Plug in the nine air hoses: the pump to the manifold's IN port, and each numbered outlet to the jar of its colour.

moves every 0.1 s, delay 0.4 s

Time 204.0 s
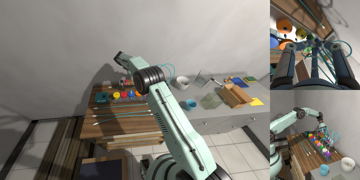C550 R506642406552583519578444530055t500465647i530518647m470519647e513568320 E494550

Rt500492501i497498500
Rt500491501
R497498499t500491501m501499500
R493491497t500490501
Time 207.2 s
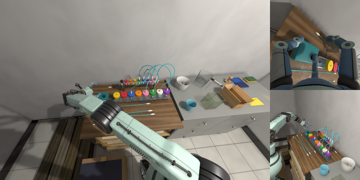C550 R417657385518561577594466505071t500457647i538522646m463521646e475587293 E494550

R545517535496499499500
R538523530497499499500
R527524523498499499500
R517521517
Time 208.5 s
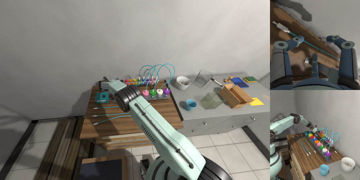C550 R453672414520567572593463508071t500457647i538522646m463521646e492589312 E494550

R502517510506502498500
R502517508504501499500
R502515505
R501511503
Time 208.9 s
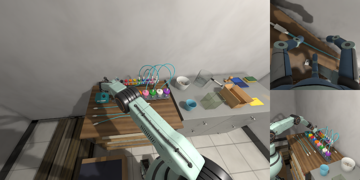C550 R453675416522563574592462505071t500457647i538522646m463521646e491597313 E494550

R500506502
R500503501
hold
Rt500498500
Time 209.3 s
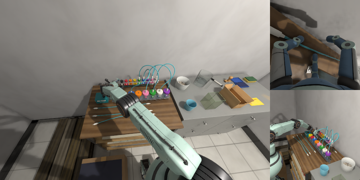C550 R454682419524559577592460502071t500457647i538522646m463521646e491607313 E494550

hold
Rt500508500i493496500m506496500
R501503500t500511500i490494500m510494500
R501504500t500511500i490494500m510494500
R500503499t500511500i490494500m510494500
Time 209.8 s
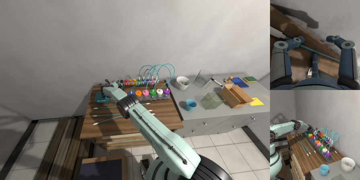C550 R454683420524559577592461502070t500458646i538522646m463522646e491608313 E494550

Rt500511500i490494500m510494500
R499502499t500511500i490494500m510494500
R499502499t500501500i497498499m502498499
R500502499t500510496i487492494m513492494
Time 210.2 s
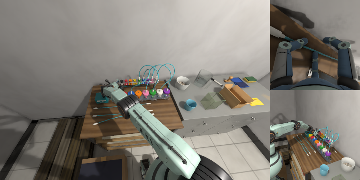C550 R454684419524559577592460502045t500471646i527516647m474516646e491609312 E494550

R500502499t500518491i478487487m522487487
R500502499t500520490i476486485m524486485
R499502499t500513494i484491490m516491490
R499502499t500490506i510507507m489506507
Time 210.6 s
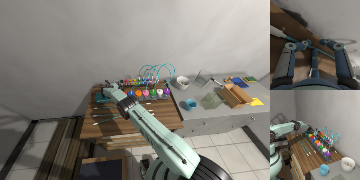C550 R454685419524559577592460502024t500481645i517510645m483510645e491609312 E494550

Rt500495503i503503504m496503504
R500501499t500490505i508506506m491506506
Rt500490505i505503503m493505505
Rt500489505m492505505
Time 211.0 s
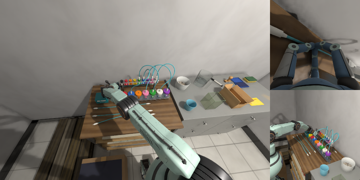C550 R454686419524559577592460502000t500491642i507503641m494503641e491610312 E494550

R499501500t500488505m491506505
Rt500488505m490506505
R500502501t500487505m490507505
Rt500488504m490507504
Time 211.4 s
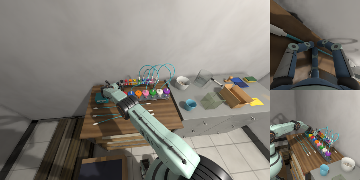C550 R454685419524559577592460502011t500488644i514508646m490505644e490609312 E494550

Rt500488503m490507504
R500506500t500489503m490507504
R500510498t500489503
R500512497m490508504
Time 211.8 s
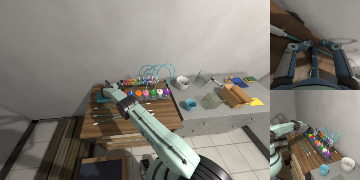C550 R454685419524559577592460502017t500484646i515509646m487507646e491609312 E494550

Rm489508504
Rm488508505
Rt500488504
Rm487507505
Rt500487504m486507505
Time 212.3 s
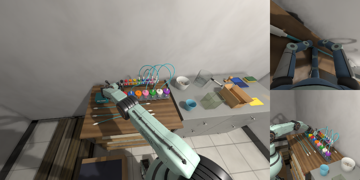C550 R453685419524559577592461501017t500484646i515509646m487508645e490610312 E494550

Rt500510499m509494497
Rt500512497m510494496
R501511498t500513496m509492495
Rt500512495m509492494
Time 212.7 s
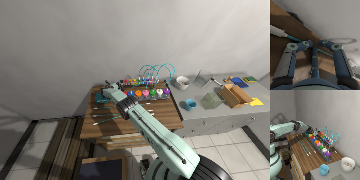C550 R453685419524558577592461501016t500484646i515509646m487508645e490610312 E494550

Rm509491494
hold
hold
hold
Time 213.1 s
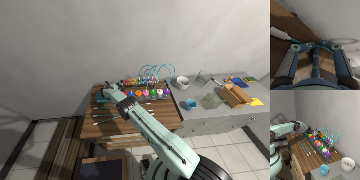C550 R453686418524559577592461502006t500495643i515509646m494509644e490611312 E494550

hold
hold
hold
hold
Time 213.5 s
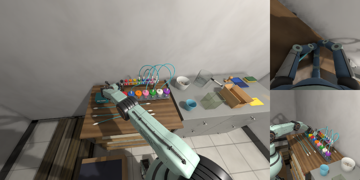C550 R453687418524559577592461502003t500498642i515509646m497509643e490611312 E494550

hold
Rt500490503m491501503
Rt500467504i511506500m475510503
Rt500452503i521512501m460518502
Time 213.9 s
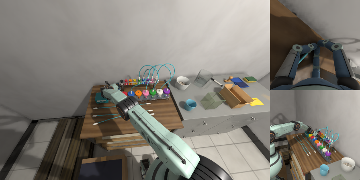C550 R453687418524559577592460502003t500498642i515509646m497509643e490611312 E494550

Rt500439500i529517500m453521499
Rt500444499i525514500m453521497
Rt500452499m458517495
Rt500459498m464513494
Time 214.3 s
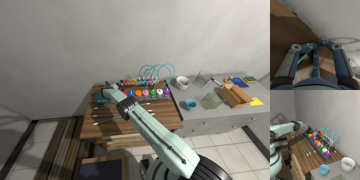C550 R454686419524559577592460501031t500481642i524514647m483516645e490610312 E494550

Rt500461498m467508495
Rt500461498m468507496
Rt500461498m468505496
Rt500462497m468504496
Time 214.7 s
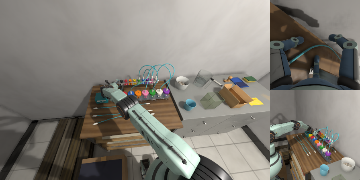C550 R453683419523558578592462501088t500453641i547527647m458533643e490609313 E494550

Rm469503496
Rt500486502i495497500m492493502
Rt500503503i485492499m509486502
Rt500514501i475486496m522479498
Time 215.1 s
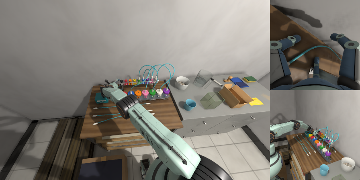C550 R452682420523558578593463501095t500447644i548527647m454534644e490608313 E494550

Rt500514499i480489496
Rt500504501i496498500m505493500
Rt500493502i508505502m492503502
R508514499t500487503i513507503m487506503
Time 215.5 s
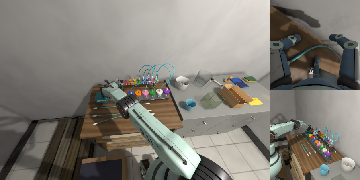C550 R452683419522559578593464501080t500452645i539522646m460530646e490608313 E494550

R507510497498500495500t500486503i511506502m486507503
R506503495498499495500t500486503i509505501m486506502
R502494493497494496500t500487502i506504500m487505501
R497485491495489497500i505503500m490503501
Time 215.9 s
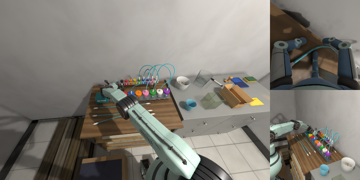C550 R452684419522559578593464501055t500463644i532518646m473518644e490608313 E494550

R493477491494482497500t500493501
R491476491492476497500t500495500i506503500m494503500
R490480492491473498500
R489484494491473499500
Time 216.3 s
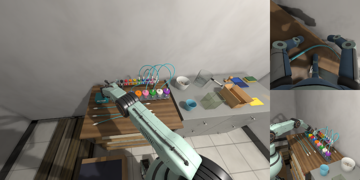C550 R452680415517561577591461511084t500449646i543525647m458525647e491595312 E494550

R489489495492477499500t500499500
R491492497493481499500
R493494498494485499500
R496495499496488500500
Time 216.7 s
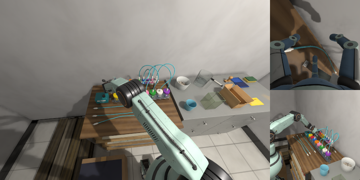C550 R447671412490569571579461548094t500445646i548527647m453527647e497576313 E494550

R498497500497490500500m499502500
R498499500497491500500
R499500500496491500500m499503500
R499501500497491499500
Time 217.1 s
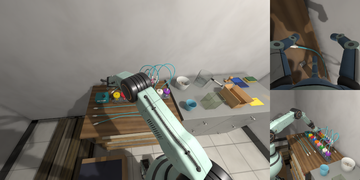C550 R442668411475575562564465568095t500444646i548528647m452526647e501572315 E494550

R498504502497492499500m499503499
R497507503497493500500
R496510504498494500500
R496511504499496500500m499500500
